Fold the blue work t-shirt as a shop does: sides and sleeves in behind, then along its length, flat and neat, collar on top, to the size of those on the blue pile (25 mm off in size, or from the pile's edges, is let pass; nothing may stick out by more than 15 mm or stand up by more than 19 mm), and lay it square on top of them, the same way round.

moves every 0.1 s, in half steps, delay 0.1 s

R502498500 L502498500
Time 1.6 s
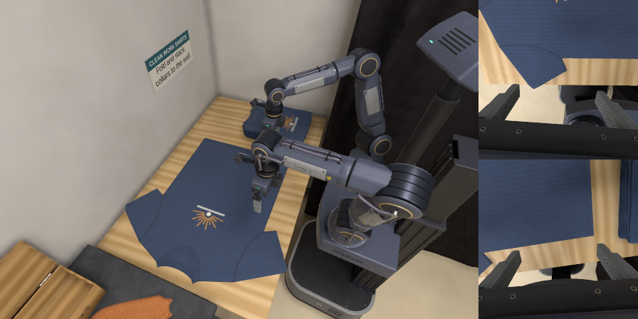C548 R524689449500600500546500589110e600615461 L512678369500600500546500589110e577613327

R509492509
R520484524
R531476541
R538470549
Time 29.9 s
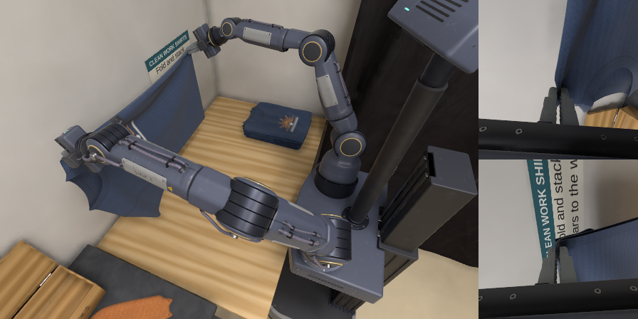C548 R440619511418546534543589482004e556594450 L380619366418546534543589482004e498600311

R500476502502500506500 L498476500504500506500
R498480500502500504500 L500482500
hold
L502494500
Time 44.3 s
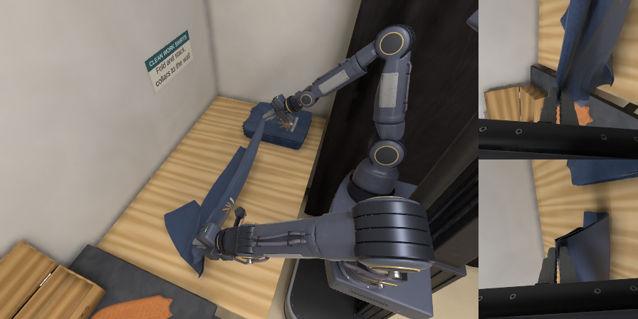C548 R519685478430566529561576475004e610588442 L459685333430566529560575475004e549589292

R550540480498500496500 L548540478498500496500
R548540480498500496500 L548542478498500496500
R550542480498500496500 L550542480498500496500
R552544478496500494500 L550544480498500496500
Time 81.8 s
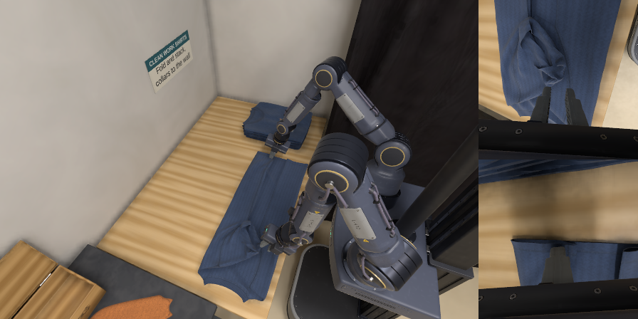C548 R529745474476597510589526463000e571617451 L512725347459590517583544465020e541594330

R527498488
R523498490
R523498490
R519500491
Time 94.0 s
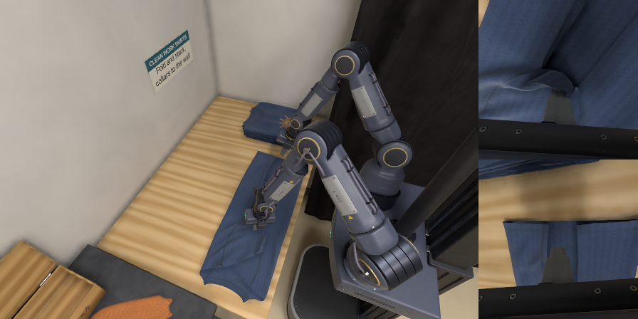C548 R540730464476597510589525463000e581601442 L504744376484598507598515513000e543614365

L523498518
L521498516
L521500516
L521500514
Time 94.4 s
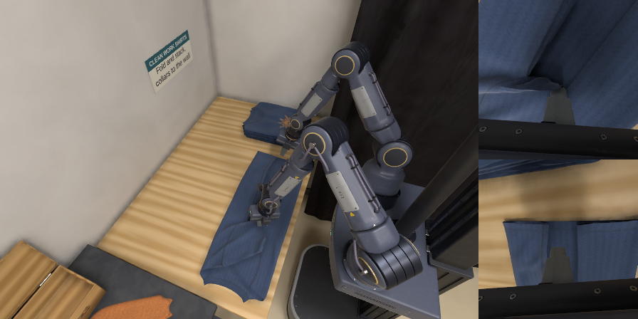C548 R540730465476597510589525463000e581601442 L508744379484598507598515513000e548614368

L519500514
L515498511
L513498511
L513498509
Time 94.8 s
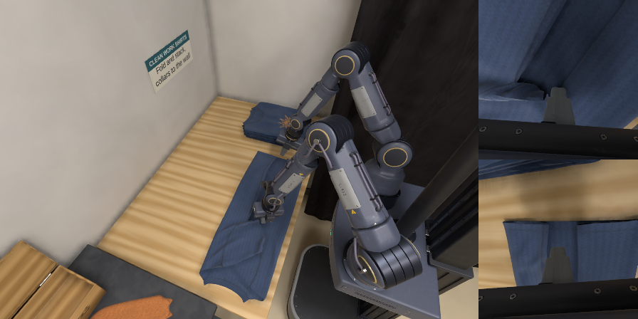C548 R540730465476597510589525463000e581601442 L513744383484598507598515513000e552614371

L515492511
L519480512
L522464506e546480504
L522450496
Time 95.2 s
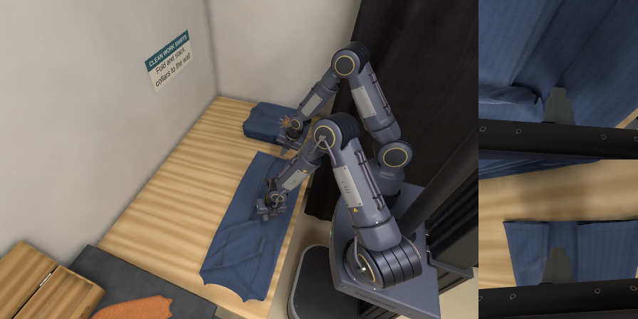C548 R540730465477597510589525463000e581601442 L515743385484598507598515513000e556613372

L524444476503500508500
R500498498 L525448460507500517500
L519468467
L507488487502500504500
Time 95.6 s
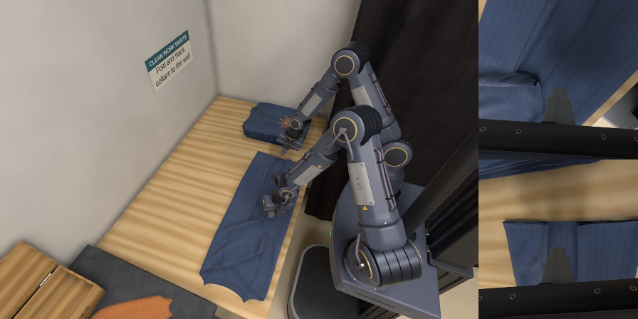C548 R540730465476597510589525462000e581601442 L520732382478597509597521514000e565603366

hold
hold
L493500489500504500500
L483500481498508500500
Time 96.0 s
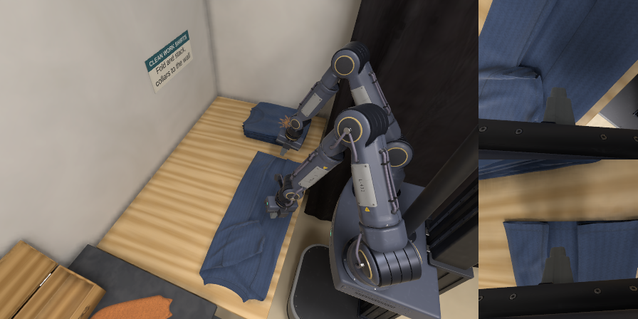C548 R540730465477597510589525462000e581601442 L521730381476597510596522514000e565602365

L472500472496512498500
L467500467494518498500
L461500461494520498500
L459500461492522495500
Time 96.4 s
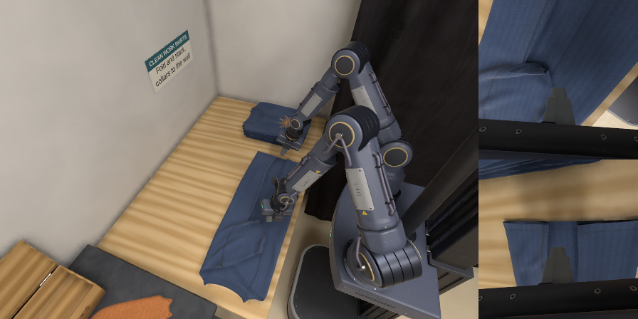C548 R540730465476597510589525463000e581601442 L516731376478597509598521505000e558601361

L459500461492524495500
L463502463492526495500
L466506469492528497500
L468512473492528497500
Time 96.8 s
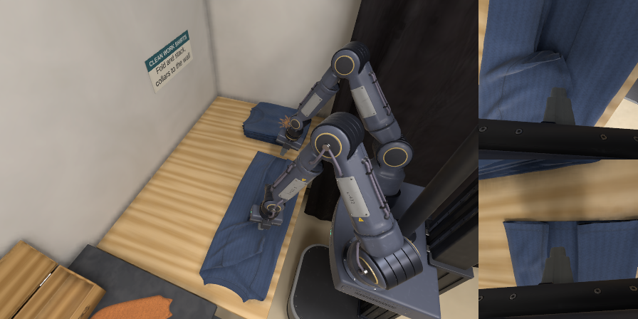C548 R540730465476597510589525463000e581601442 L508731368483598507598518487000e548601355

L474522478494526498500
L480532480496524498500
L487536485496518500500
L495536490498514500500
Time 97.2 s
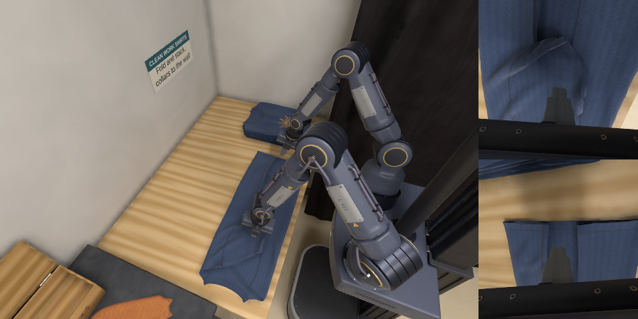C548 R540730465476597510589525463000e581601442 L502736363486599506593515468000e539605351

L498534494
L500530494500502500500
L507518491
L511506487
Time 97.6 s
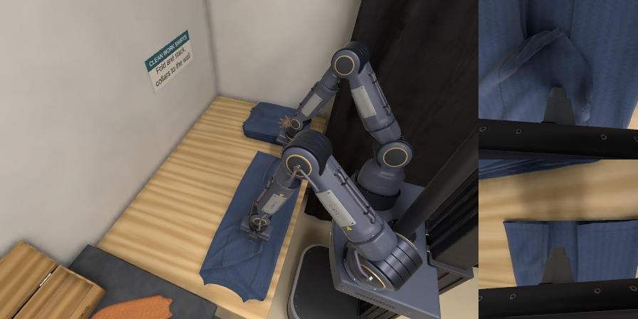C548 R540730465476597510589525463000e581601442 L501742362487599506591514462000e533610351

L513500483
L514498481
L516498477
L518498475
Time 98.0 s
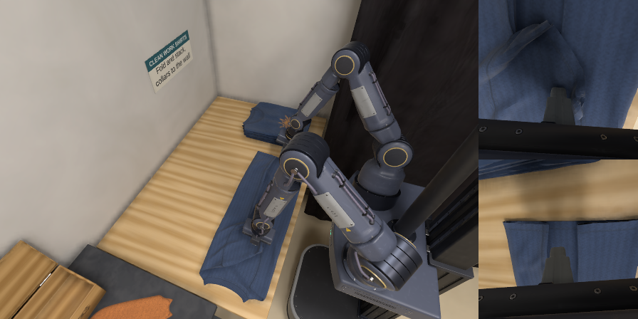C548 R540730465476597510589525463000e581601442 L503744359487599505591514461000e531610349

L520500474
L518500473
L518500473
L520500474
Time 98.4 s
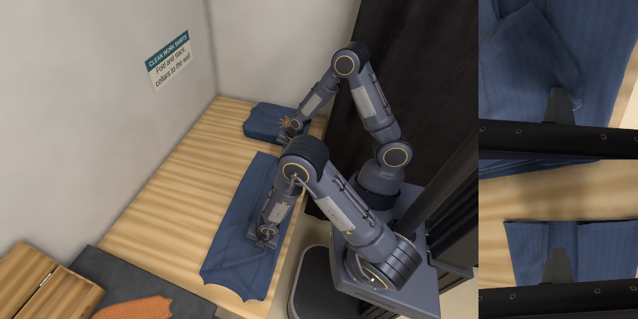C548 R540730465476597510589525463000e581601442 L507744354487599505591514462000e530609345

L518498475
L516498479
L513500483
L511500485
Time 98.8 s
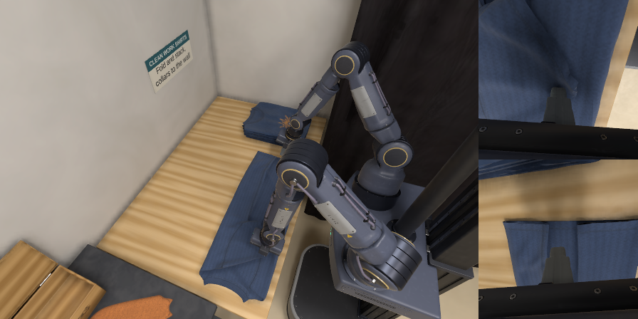C548 R540730464476597510589525463000e581601442 L510744349487599505591514462000e529608341

hold
hold
L502500498
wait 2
L507498493
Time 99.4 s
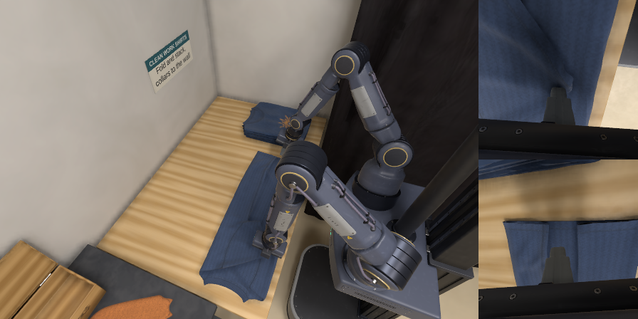C548 R540730465476597510589525463000e581601442 L512744347487599505591514462000e528608340

L511498485
L516498479
L516500477
L518500477
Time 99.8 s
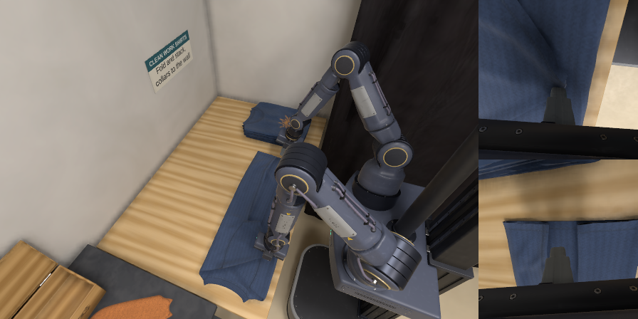C548 R540730465476597510589525463000e581601442 L513744345487599505591514462000e527608338

L518500477
L516498477
L514496479
L514490481
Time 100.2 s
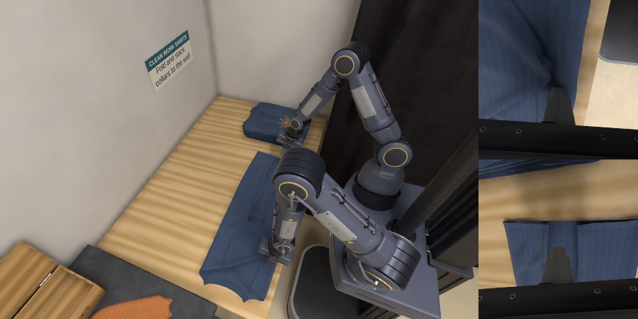C548 R540730464476597510589525463000e581601442 L517744341487599505591514462000e526608334

L513478483
L511462483504500506500e525466466
L509448487507500515500e534458453
L503444488508500521500e538456449
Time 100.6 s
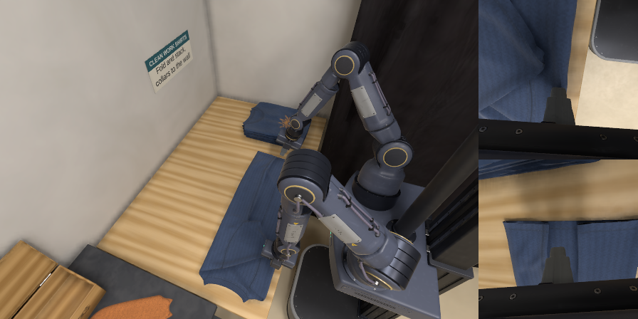C548 R540730465477597510589525463000e581601442 L519740337485599506591516462000e528603329

L497444492510500525500e538462451
L496464496507500517500e523478468
hold
hold
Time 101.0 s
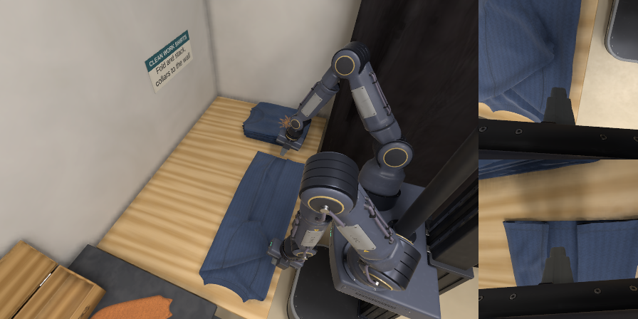C548 R540730464476597510589525463000e581601442 L519729335471595512588531463000e535596320

hold
hold
B500500499
R498498498 B500501498
R496498496500498500500 B501501496
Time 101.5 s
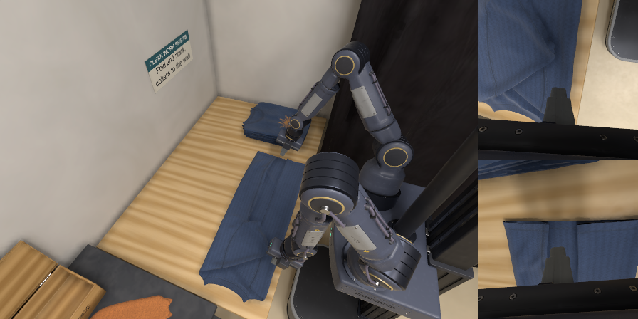C548 R540730465477597510589525462000e581601442 L519729335471595512588531463000e535596320

R494498494 B502502494
R495500492500496500500 B502502492
R493500491500496500500 B502502490
R491498489500494502500 B503503489
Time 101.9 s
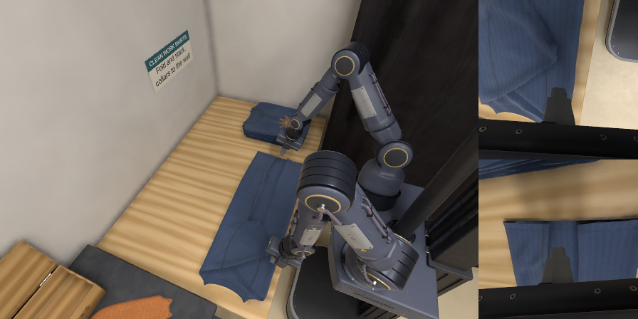C548 R540730464477597510589525462000e581601442 L518729337472595512587531462000e534596320

R489498489500494502500 B504504487
R487498487500494500500 B504504486
R487498485500494500500 B504504484
R487498485500494500500 B504504482
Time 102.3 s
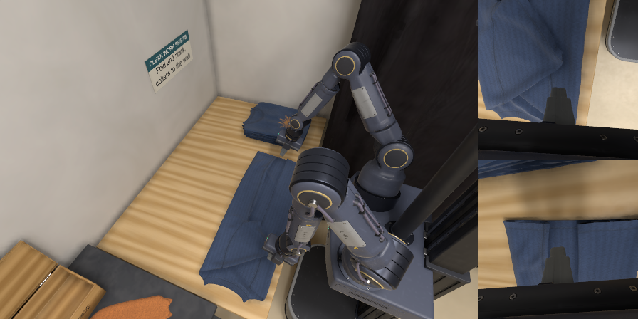C548 R539730464476597510589526463000e582602442 L515729340472595513586531459000e531596323

R485498483500492500500 B505504481
R483498483500492500500 B505505480
R481500482500492500500 B505506479
R480500480500490500500 B506506478
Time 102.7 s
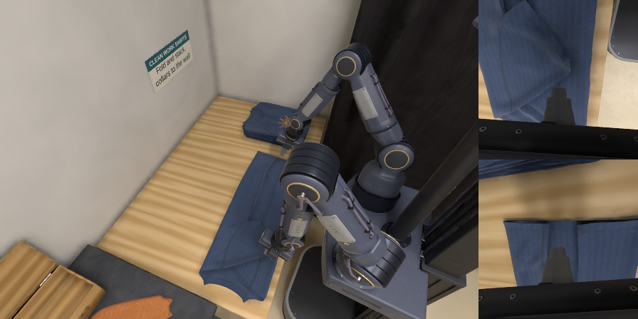C548 R540730464476597510589526463000e582602441 L512729344473595515583531454000e527596327

R480498478500490500500 B506506477
R480498480500490500500 B506506476
R480498478500490500500 B506506475
R480498478500490500500 B507506475
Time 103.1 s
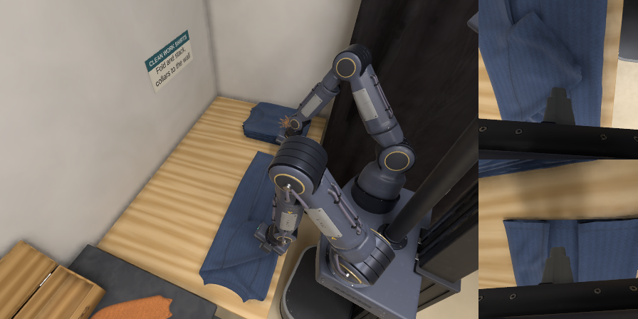C548 R540730464477597510589525463000e583602440 L509729350474595517580531449000e522596331

R478500478500490500500 B507506475
R478498478500490500500 B506507475
R480498478500490502500 B506507475
R480498478500490502500 B507506475
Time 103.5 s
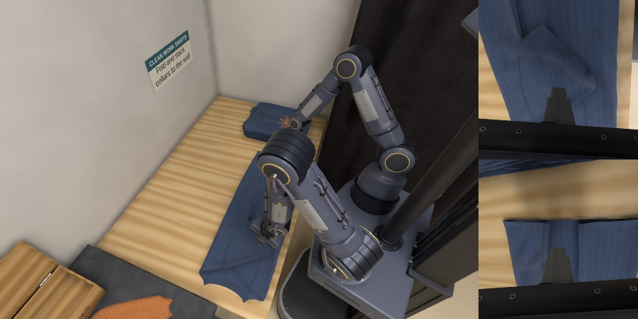C548 R539730464477597509589525463000e583603439 L505729356475595518576531443000e518596337

R478500478500490500500 B507506475
R478500480500490500500e490504495 B506506475
R480498478500490500500e492504497 B506507475
R480496478500490500500e492502495 B506507475
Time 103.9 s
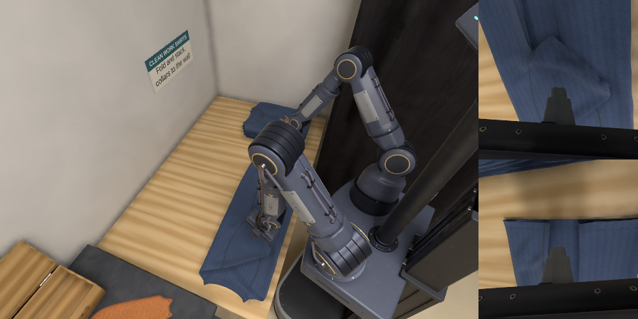C548 R539730464476597509589525463000e584603439 L503729362476595520572531438000e513596343

R478498478500490500500 B506506476
R480500480500490500500 B506505478
R483498483500492500500 B506505478
R483498483500492500500 B506506479
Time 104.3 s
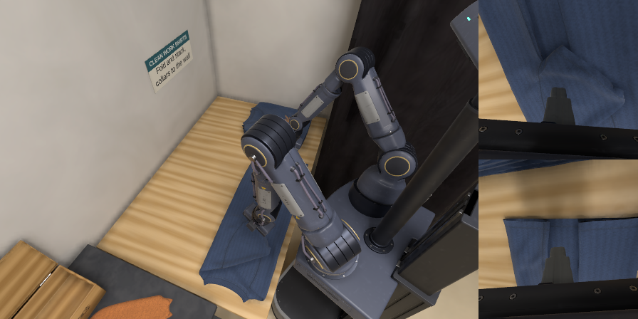C548 R539730464476597509589525463000e584604439 L500729369478595522567531433000e510596349

R483498483500492500500 B505505480
R485500483500492500500 B505505482
R487498485500494502500 B504504483
R487498487500494502500 B504504484
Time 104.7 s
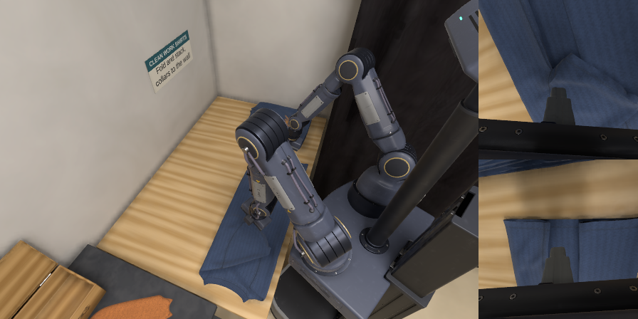C548 R539730464477597509589525463000e585604438 L499729375479595523563531429000e507596354

R489498487500494500500 B504504486
R491500489500494500500 B503504487
R491500489500496500500 B503503489
R493498491500496500500 B502502491
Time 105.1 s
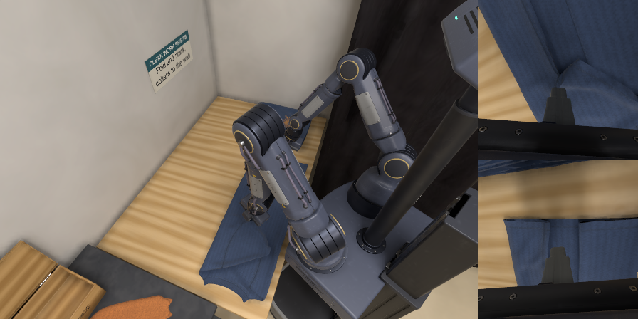C548 R539730464476597509589526463000e585604438 L498729379480595524560531426000e505596358

R494498494 B502502492
R496500496502498500500 B501501494
R498498496 B501501496
R498498496500498500500 B501501498
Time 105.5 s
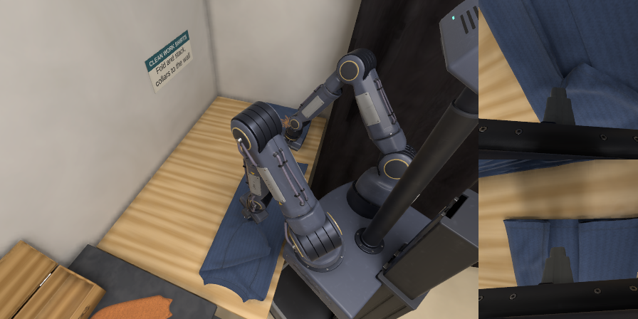C548 R539730464476597510589526463000e585604437 L497729382481595524558531425000e504596360

hold
hold
hold
R504498498500494500540 L503498510500492498540
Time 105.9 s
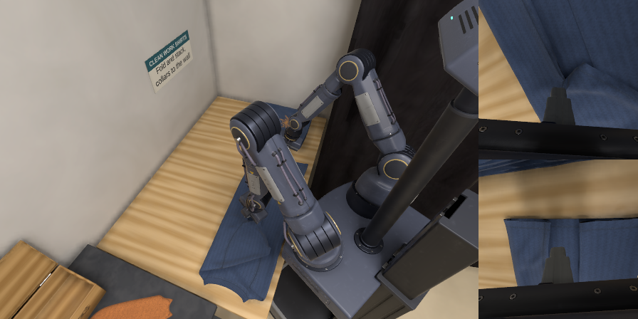C548 R539730464476597510589525463000e585604437 L497729382481595524558531425000e504596360

R508498497500488498540 L506496523500486498540
R510498497502482496540 L510494531500480498540
R512498495502478496540 L509494533500478496540
R515498493502476496535 L509496535500476494540
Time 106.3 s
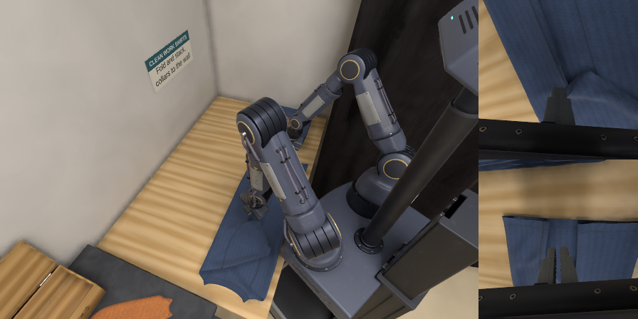C548 R540730464477597508592524470013e586604438 L498729386480595523565530430000e508595364

R515498493502474496500 L509496537500474496535
R515496493502470496500 L511496541500472496500
R517496493500468494500 L510494545500472496500
R519498493502466494500 L512494547502470494500
